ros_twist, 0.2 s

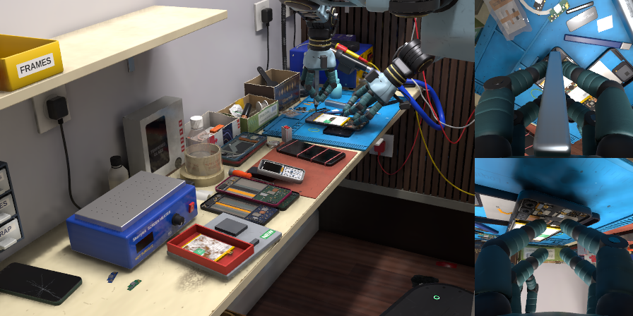R 377 -26 44, 54 46 -70, -65 76 0, 14, tips 19 -15 131, 19 15 131, -19 15 131, -19 -14 131. L 490 -20 77, 3 1 -100, -57 -82 -3, 7, tips 19 13 131, 19 -10 131, -19 -5 130, -19 6 130. Base. Camera -528 1255 645, 66 -62 -42, -70 -71 -5

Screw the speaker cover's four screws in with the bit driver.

right_twist: {linear: {x: 0.000, y: 0.000, z: 0.000}, angular: {x: 0.00, y: 0.00, z: 0.00}}
right_gripper: {position: 0.017}
right_thumb: {thumb_x: 0.000, thumb_y: 0.000, thumb_z: 0.000}
right_index: {index_x: 0.000, index_y: 0.000, index_z: 0.000}
right_middle: {middle_x: 0.000, middle_y: 0.000, middle_z: 0.000}
right_ring: {ring_x: 0.000, ring_y: 0.000, ring_z: 0.000}
left_twist: {linear: {x: 0.035, y: 0.019, z: 0.000}, angular: {x: 0.01, y: 0.00, z: -2.12}}
left_gripper: {position: 0.000}
left_thumb: {thumb_x: 0.000, thumb_y: 0.000, thumb_z: 0.000}
left_index: {index_x: 0.000, index_y: 0.000, index_z: 0.000}
left_middle: {middle_x: 0.000, middle_y: 0.000, middle_z: 0.000}
left_ring: {ring_x: 0.000, ring_y: 0.000, ring_z: 0.000}
cmd_vel: {linear: {x: 0.000, y: 0.000}, angular: {z: 0.00}}
